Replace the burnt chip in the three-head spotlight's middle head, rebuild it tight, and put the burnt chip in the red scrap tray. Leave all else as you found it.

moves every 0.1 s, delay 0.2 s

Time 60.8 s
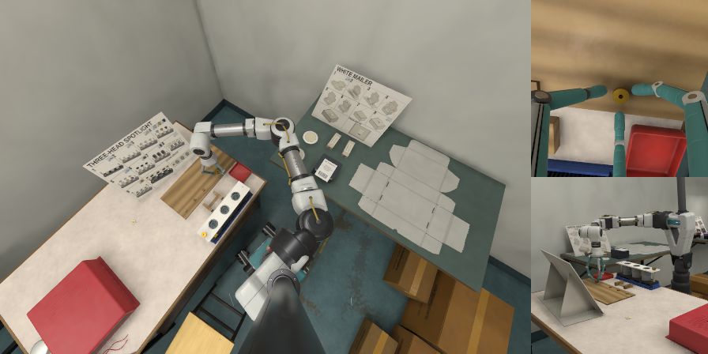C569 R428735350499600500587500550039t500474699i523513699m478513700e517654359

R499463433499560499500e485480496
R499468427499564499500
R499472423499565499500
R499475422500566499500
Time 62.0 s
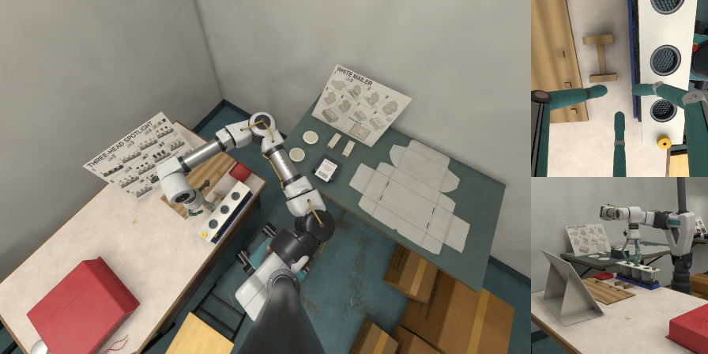C569 R428709287499600501517501401040t500474699i523513699m478513700e490635346

R500502443499548500500e469487473
R501506459499536500500e479482477
R500507476499522500500e491483487
hold
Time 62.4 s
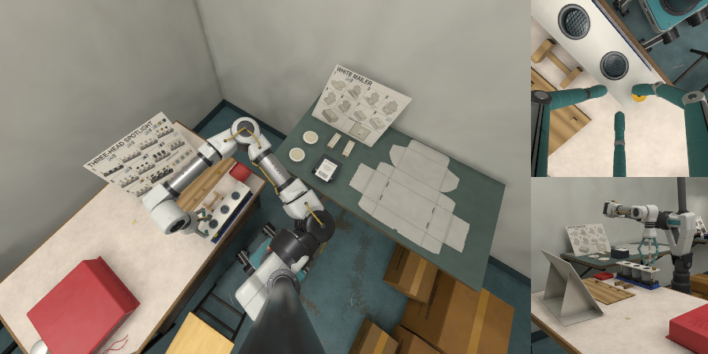C569 R428708266500600501459500409040t500474699i523513699m478513700e479630337

hold
R501500498500502500500
hold
hold
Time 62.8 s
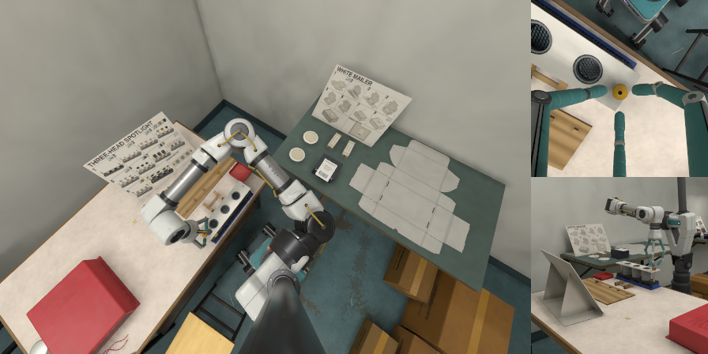C569 R428710262500600500446500416040t500474699i523513699m478513700e478626335

hold
R500505498e500500500
R500512498e499500499
R500517498e499497498
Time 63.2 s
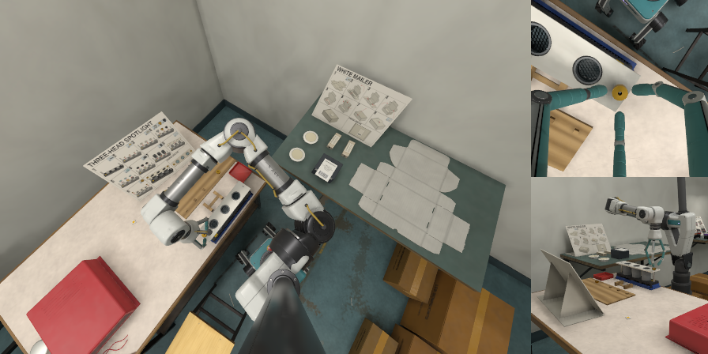C569 R428710262500600500446500416040t500474699i523513699m478513700e478626335

R500517498t500502500i497499500m503498500e499497498
R500512498t500504500i496498500m505497500e500499500
Ri496498500
Rt500504500i496498500m505497500
